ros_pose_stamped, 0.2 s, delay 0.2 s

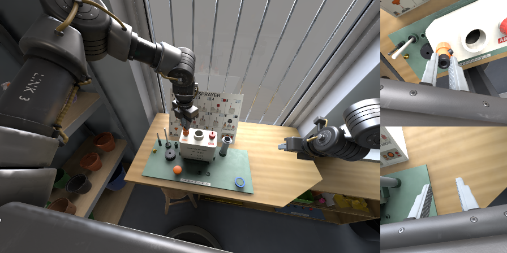R 499 -320 232, 52 0 -86, 0 -100 0, 42. L 543 111 237, 0 0 -100, -56 -83 0, 19. Base. Camera 128 14 685, 67 12 -73, 18 -98 0
right_pose: {position: {x: 0.4991, y: -0.3202, z: 0.2319}, orientation: {x: -0.963, y: 0.001, z: -0.269, w: 0.001}}
right_gripper: {position: 0.0422}
left_pose: {position: {x: 0.5433, y: 0.1106, z: 0.2373}, orientation: {x: -0.955, y: 0.295, z: -0.001, w: 0.002}}
left_gripper: {position: 0.0187}
base: {forward: 0.0000, left: 0.0000, turn_left: 0.000}

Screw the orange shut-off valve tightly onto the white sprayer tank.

right_pose: {position: {x: 0.4992, y: -0.3204, z: 0.2319}, orientation: {x: -0.963, y: 0.001, z: -0.269, w: 0.001}}
left_pose: {position: {x: 0.5432, y: 0.1103, z: 0.2362}, orientation: {x: -0.725, y: 0.689, z: 0.001, w: 0.001}}
left_gripper: {position: 0.0000}
